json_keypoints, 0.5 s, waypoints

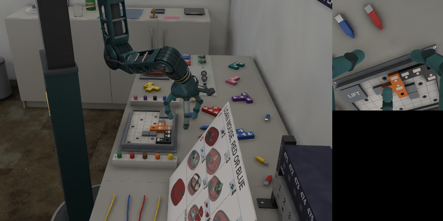R 258 -255 73, -1 -1 -100, -97 -25 1, 80, tips 0 -49 152, 42 24 153, -42 24 153. Base. Camera -187 -1251 687, 31 82 -47, 94 -35 0
{"arm": {"points": [259.1, -253.8, 193.1, 306.8, -242.6, 72.7, 209.6, -267.4, 73.6], "thumb": [0.0, -48.6, 152.3], "index": [41.9, 24.2, 152.5], "middle": [-41.9, 24.2, 152.7]}, "base": [0.0, 0.0, 0.000]}

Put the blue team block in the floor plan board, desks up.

{"arm": {"points": [439.6, -332.4, 179.7, 487.2, -314.5, 59.9, 392.3, -349.3, 59.6], "thumb": [0.0, -48.5, 152.5], "index": [42.7, 24.0, 152.5], "middle": [-42.3, 24.6, 152.7]}, "base": [0.0, 0.0, -0.001]}
